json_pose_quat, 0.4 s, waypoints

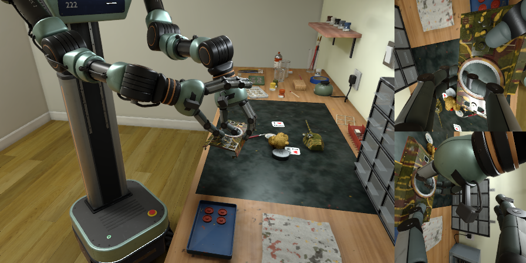R 704 76 247, 41 84 -37, 26 28 92, 126, tips 0 -75 146, 12 74 147, -12 74 147. L 696 135 153, 36 11 -92, -82 -43 -38, 0, tips 0 8 144, 12 -9 146, -12 -9 146. Camera 1142 -403 510, -69 57 -45, 65 76 -2
{"right": {"position": [0.704, 0.076, 0.247], "rotation": [0.095, 0.231, 0.794, 0.554], "gripper": 0.126, "thumb": [0.000, -0.075, 0.146], "index": [0.012, 0.074, 0.147], "middle": [-0.012, 0.074, 0.147]}, "left": {"position": [0.696, 0.135, 0.153], "rotation": [0.146, -0.835, 0.514, -0.128], "gripper": 0.000, "thumb": [0.000, 0.008, 0.144], "index": [0.012, -0.009, 0.146], "middle": [-0.012, -0.009, 0.146]}}

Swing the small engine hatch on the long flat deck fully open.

{"right": {"position": [0.700, 0.074, 0.253]}, "left": {"position": [0.696, 0.135, 0.154], "thumb": [0.000, -0.005, 0.138], "index": [0.012, 0.001, 0.142], "middle": [-0.012, 0.002, 0.141]}}
